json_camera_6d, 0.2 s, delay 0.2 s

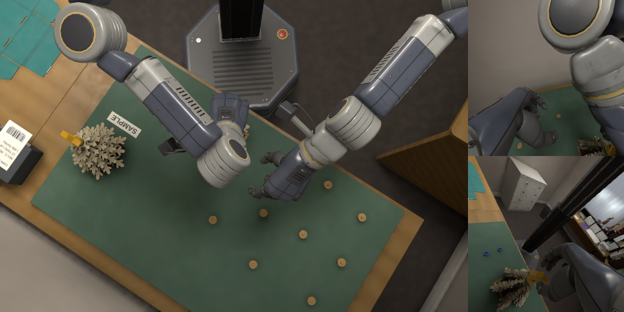R -26 -78 911, 1 13 99, 3 -99 12, 29, tips 15 25 124, 24 68 125, 6 68 126, -10 40 66, -21 39 59. L 51 38 848, -41 -2 91, 40 -90 15, 30, tips 15 -16 125, 15 -78 126, 6 -44 74, -10 -40 66, -21 -39 60. Base. Camera 1173, 0 -12 -99
{"right": {"position": [-0.026, -0.078, 0.911], "rotation": [-0.999, -0.029, 0.014, 0.031, -0.992, 0.125], "gripper": 0.029, "thumb": [0.015, 0.025, 0.124], "index": [0.024, 0.068, 0.125], "middle": [0.006, 0.068, 0.126], "ring": [-0.010, 0.040, 0.066], "little": [-0.021, 0.039, 0.059]}, "left": {"position": [0.051, 0.038, 0.848], "rotation": [-0.822, -0.425, -0.379, 0.397, -0.905, 0.154], "gripper": 0.030, "thumb": [0.015, -0.016, 0.125], "index": [0.015, -0.078, 0.126], "middle": [0.006, -0.044, 0.074], "ring": [-0.010, -0.040, 0.066], "little": [-0.021, -0.039, 0.060]}, "base": [0.000, 0.000, 0.000]}

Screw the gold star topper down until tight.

{"right": {"position": [-0.026, -0.076, 0.928], "rotation": [-0.994, -0.111, 0.023, 0.113, -0.987, 0.118], "gripper": 0.017, "thumb": [0.015, 0.031, 0.124], "index": [0.024, 0.063, 0.125], "middle": [0.006, 0.061, 0.125], "ring": [-0.010, 0.040, 0.066], "little": [-0.021, 0.039, 0.059]}, "left": {"position": [0.052, 0.038, 0.848], "rotation": [-0.822, -0.425, -0.378, 0.397, -0.905, 0.154], "gripper": 0.030, "thumb": [0.015, -0.016, 0.125], "index": [0.015, -0.078, 0.126], "middle": [0.006, -0.044, 0.074], "ring": [-0.011, -0.040, 0.065], "little": [-0.020, -0.039, 0.060]}, "base": [0.000, 0.000, 0.000]}
